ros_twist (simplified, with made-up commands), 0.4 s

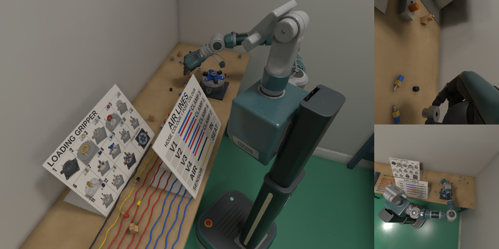R 595 -182 122, 53 -9 -84, 16 99 -1, 10, tips 15 30 124, 16 65 125, 7 45 63, -10 42 56, -22 42 51. Base. Camera -187 590 884, 49 -48 -73, -70 -72 0

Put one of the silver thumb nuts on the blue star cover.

twist: {linear: {x: -0.202, y: -0.093, z: 0.035}, angular: {x: -0.01, y: 0.00, z: 0.18}}
gripper: {position: 0.000}
thumb: {thumb_x: 0.000, thumb_y: 0.000, thumb_z: 0.000}
index: {index_x: 0.000, index_y: 0.000, index_z: 0.000}
middle: {middle_x: 0.000, middle_y: 0.000, middle_z: 0.000}
ring: {ring_x: 0.000, ring_y: 0.000, ring_z: 0.000}
little: {little_x: 0.000, little_y: 0.000, little_z: 0.000}
cmd_vel: {linear: {x: 0.000, y: 0.000}, angular: {z: 0.000}}
